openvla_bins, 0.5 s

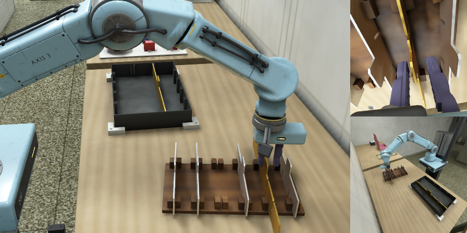R 194 95 959, -1 87 50, 100 2 -1, 22. Base. Camera 635, 1 -87 -49

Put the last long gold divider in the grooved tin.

131 141 136 128 128 128 78 128 128 128
